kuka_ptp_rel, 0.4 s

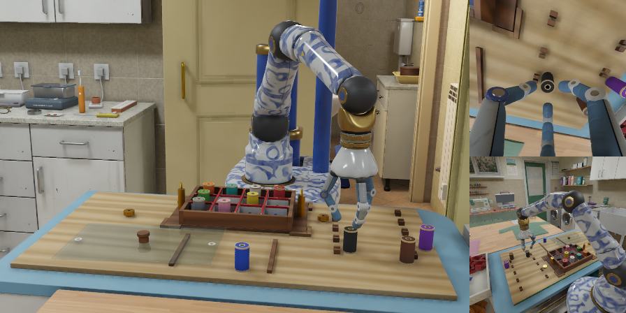R joints -13 37 17 76 -10 68 -48, 555 221 89, 0 1 -100, 20 98 1, 41, tips 0 -29 146, 25 14 146, -24 14 146. Torso joints 478. Base. Camera 1688 158 501, -96 -15 -25, -16 99 1

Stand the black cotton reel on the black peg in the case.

PTP_REL {A1 -0.05, A2 1.02, A3 -0.21, A4 1.51, A5 -0.31, A6 -2.50, A7 0.25}
GRIP(41.1)
